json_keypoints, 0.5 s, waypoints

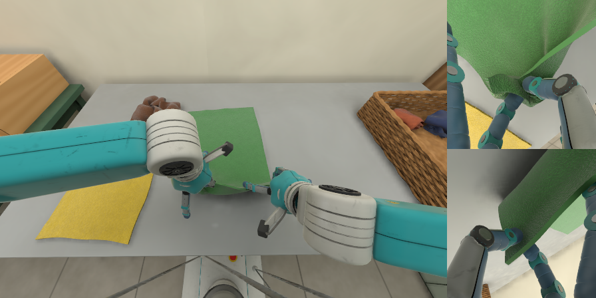R 312 -132 105, 57 1 -82, 82 4 57, 1, tips 0 -8 121, 75 0 122, 0 7 120, -83 0 119. L 313 67 107, 17 1 -99, -22 -97 -5, 4, tips 0 11 121, 83 0 119, 0 -6 120, -76 0 121. Base. Head 0 54. Camera 148 0 485, 58 0 -81, 0 -100 0
{"right": {"points": [244.0, -133.7, 203.9, 303.8, -132.9, 99.3, 321.0, -132.0, 111.3], "thumb": [0.0, -7.5, 120.8], "index": [74.8, 0.0, 122.1], "middle": [0.0, 6.9, 119.6], "ring": [-82.9, 0.0, 118.9]}, "left": {"points": [291.9, 65.8, 225.3, 309.9, 55.8, 106.6, 315.1, 78.7, 107.7], "thumb": [0.0, 11.1, 121.3], "index": [83.1, 0.0, 118.7], "middle": [0.0, -5.9, 119.7], "ring": [-76.0, 0.0, 121.5]}, "base": [0.0, 0.0, 0.000], "head": [-0.001, 0.950]}

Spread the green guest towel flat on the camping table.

{"right": {"points": [196.1, -135.1, 164.3, 259.9, -134.3, 62.2, 275.9, -133.6, 74.2], "thumb": [0.0, 11.2, 106.7], "index": [75.1, 0.0, 122.0], "middle": [0.0, -19.4, 97.9], "ring": [-84.3, 0.0, 118.3]}, "left": {"points": [256.2, 65.6, 189.7, 267.5, 57.8, 70.1, 272.0, 77.2, 70.9], "thumb": [0.0, -9.9, 106.8], "index": [84.4, 0.0, 116.9], "middle": [0.0, 17.8, 99.4], "ring": [-76.3, 0.0, 121.1]}}
